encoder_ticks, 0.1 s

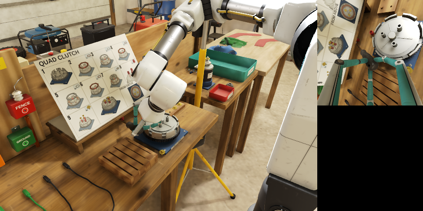R joints 94 24 -115 120 -132 86 123, 494 -81 72, 56 -19 -80, -76 27 -59, 22, tips 0 -14 197, 15 10 198, -16 10 199. Torso joints 430. Base. Camera 59 414 591, 48 -69 -54, -82 -57 0
3122,2326,742,3411,549,3029,3451,22,0,-14,197,15,10,198,-16,10,199,430,0,0,2048

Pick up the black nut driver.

3117,2320,745,3402,553,3047,3464,29,0,12,186,-24,-11,178,22,-12,179,430,0,0,2048
